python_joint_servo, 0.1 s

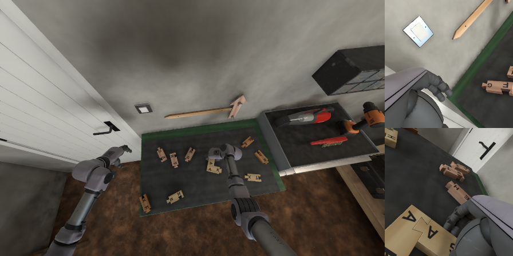R joints 15 -3 58 36 -68 -88, 447 -144 903, 0 0 -100, 23 97 0, 44, tips 15 17 124, 23 75 126, 5 75 125, -12 43 55, -28 40 51. L joints -18 38 118 33 -57 5, 402 383 1114, 0 0 -100, -98 22 0, 74, tips 15 -2 124, 24 -91 126, 5 -91 125, -11 -40 66, -27 -37 60. Torso joints 753. Base. Head 0 63. Camera 223 0 1846, 45 0 -89, 0 -100 0
right.servo_j([0.266, -0.044, 1.017, 0.634, -1.188, -1.541])
right.gripper.move(0.044)
right.move_thumb(0.015, 0.017, 0.124)
right.move_index(0.023, 0.075, 0.126)
right.move_middle(0.005, 0.075, 0.125)
right.move_ring(-0.012, 0.043, 0.055)
right.move_little(-0.028, 0.040, 0.051)
left.servo_j([-0.318, 0.659, 2.056, 0.579, -1.000, 0.079])
left.gripper.move(0.074)
left.move_thumb(0.015, -0.002, 0.124)
left.move_index(0.024, -0.091, 0.126)
left.move_middle(0.005, -0.091, 0.125)
left.move_ring(-0.011, -0.040, 0.066)
left.move_little(-0.027, -0.037, 0.060)
torso.move(0.753)
base.move(0.000, 0.000, 0.000)
head.move(-0.001, 1.099)

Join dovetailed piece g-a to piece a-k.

right.servo_j([0.199, -0.043, 1.215, 0.606, -1.276, -1.434])
right.gripper.move(0.054)
right.move_thumb(0.015, 0.011, 0.124)
right.move_index(0.024, 0.082, 0.126)
right.move_middle(0.005, 0.082, 0.125)
right.move_ring(-0.012, 0.042, 0.058)
right.move_little(-0.028, 0.039, 0.053)
left.servo_j([-0.184, 0.476, 1.914, 0.649, -1.072, -0.290])
left.gripper.move(0.067)
left.move_thumb(0.015, -0.007, 0.125)
left.move_index(0.025, -0.089, 0.126)
left.move_middle(0.005, -0.088, 0.125)
left.move_ring(-0.011, -0.040, 0.065)
left.move_little(-0.027, -0.037, 0.059)
head.move(0.000, 1.099)
